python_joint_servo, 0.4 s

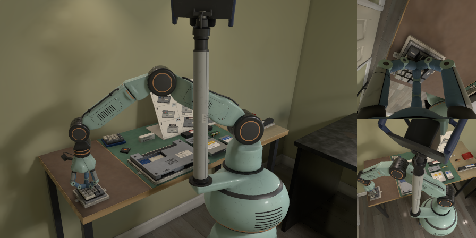R joints -78 53 72 -9 54 154, 107 613 886, 0 0 -100, 34 -94 0, 0, tips 0 -7 133, 7 4 133, -7 4 133. Torso joints 283. Base. Camera -958 622 1617, 86 -32 -39, -33 -94 3
arm.servo_j([-1.366, 0.930, 1.257, -0.164, 0.934, 2.689])
arm.gripper.move(0.000)
arm.move_thumb(0.000, -0.007, 0.133)
arm.move_index(0.007, 0.004, 0.133)
arm.move_middle(-0.007, 0.004, 0.133)
torso.move(0.283)
base.move(0.000, 0.000, 0.000)

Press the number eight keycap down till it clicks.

arm.servo_j([-1.363, 0.958, 1.248, -0.166, 0.919, 2.689])
arm.gripper.move(0.010)
arm.move_thumb(0.000, 0.009, 0.120)
arm.move_index(-0.014, -0.008, 0.113)
arm.move_middle(0.013, -0.008, 0.113)
